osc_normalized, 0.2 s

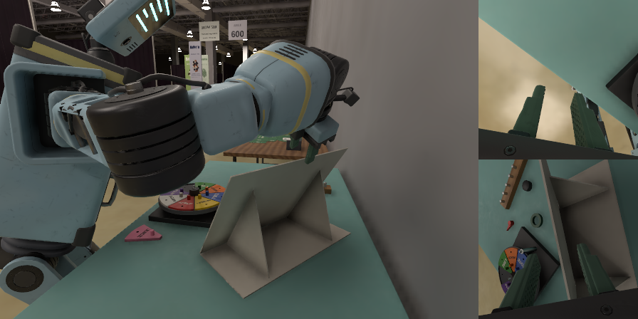R 505 -369 292, 29 54 -79, 20 -84 -50, 44. L 364 301 163, -1 -1 -100, -19 -98 1, 32. Base. Camera 135 -846 433, 39 88 -27, 92 -40 0

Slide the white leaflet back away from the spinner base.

[0.028, 0.057, -0.079, 0.000, 0.000, 0.000, 0.19, 0.000, 0.000, 0.000, 0.000, 0.000, 0.000, 0.42, 0.000, 0.000, 0.000]
